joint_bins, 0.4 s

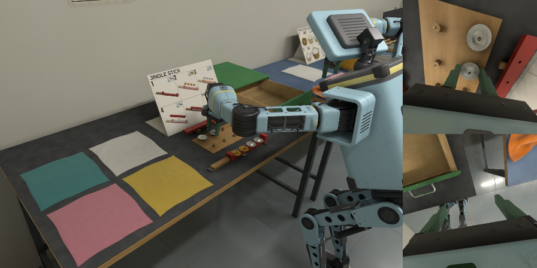R joints 13 131 35 123 128 -78 47, 394 -285 229, 0 0 -100, 0 -100 0, 110. L joints 114 57 -85 85 86 -88 -59, 568 394 30, 1 0 -100, 100 5 1, 42. Torso joints 341. Base. Camera -328 1261 749, 64 -57 -51, -65 -76 3

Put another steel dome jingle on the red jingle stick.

130 128 129 127 129 126 128 255 144 130 120 131 136 122 129 86 125 128 128 128
